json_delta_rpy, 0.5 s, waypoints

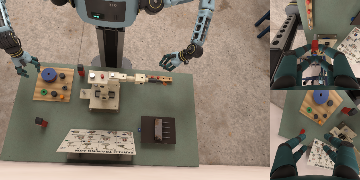R 390 -378 352, 21 15 -97, -57 82 0, 45, tips 19 -31 131, 19 30 131, -19 30 131, -19 -30 131. L 263 354 317, 1 -56 -83, 100 1 1, 11, tips 18 13 130, 19 -14 130, -19 -6 130, -19 5 130. Base. Camera 797 96 1325, -33 9 -94, -5 99 11

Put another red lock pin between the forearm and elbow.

{"right": {"position": {"x": 0.2, "y": 0.1, "z": 0.1}, "thumb": {"thumb_x": 0.0, "thumb_y": 0.6, "thumb_z": -0.7}, "index": {"index_x": 0.0, "index_y": 0.4, "index_z": 0.1}, "middle": {"middle_x": 0.0, "middle_y": 0.4, "middle_z": 0.0}, "ring": {"ring_x": 0.0, "ring_y": -0.6, "ring_z": -0.5}}, "left": {"position": {"x": 67.5, "y": -122.6, "z": 160.0}, "rotation": {"roll": -0.8, "pitch": 0.3, "yaw": -0.2}, "grip": 0.00, "thumb": {"thumb_x": 0.0, "thumb_y": -13.0, "thumb_z": -5.2}, "index": {"index_x": 0.0, "index_y": 20.5, "index_z": -10.0}, "middle": {"middle_x": 0.0, "middle_y": 19.9, "middle_z": -11.6}, "ring": {"ring_x": 0.0, "ring_y": -19.4, "ring_z": -11.6}}, "base": {"forward": 0.0, "left": -0.1, "turn_left": 0.0}}
